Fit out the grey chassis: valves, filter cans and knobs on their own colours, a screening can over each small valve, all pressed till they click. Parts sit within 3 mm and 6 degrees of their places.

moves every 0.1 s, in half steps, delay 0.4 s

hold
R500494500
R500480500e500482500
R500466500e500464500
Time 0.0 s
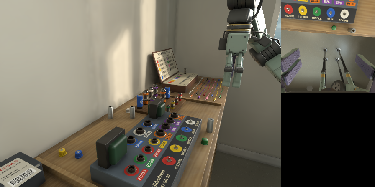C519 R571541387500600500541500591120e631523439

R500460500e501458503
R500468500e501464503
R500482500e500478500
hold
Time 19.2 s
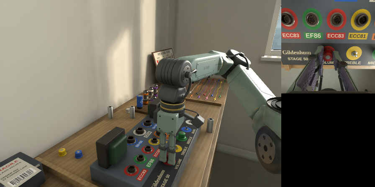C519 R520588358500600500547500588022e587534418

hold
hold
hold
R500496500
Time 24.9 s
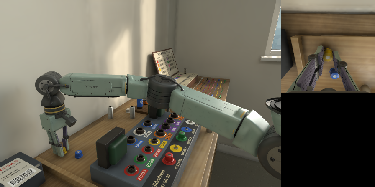C519 R426601385500600500547500588022e516550391

R554418495
R576434492
R591452492
R599464489
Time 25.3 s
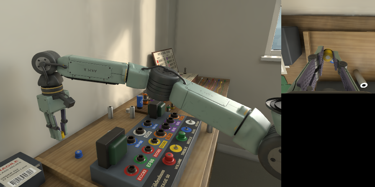C519 R428583385500600500547500589022e516542388

R603476488
R603484488
R603490488e587482540
R606490487
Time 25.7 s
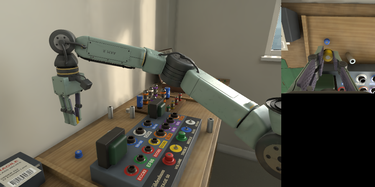C519 R446569383499600501547499588022e529533397

R608490488
R605490489
R603492488
R606492487
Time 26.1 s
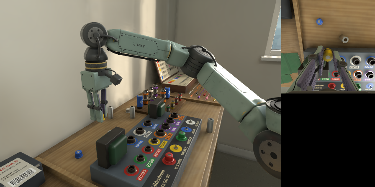C519 R468566380499600501547499588022e549528408

R606494487e588502514
R606498487e589506511
R603510488e587518510
R599524489e584526508
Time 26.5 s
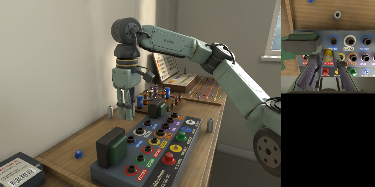C519 R492563377499600501547499588022e569527413

R587546490
R567562492
R542570494
R519564497
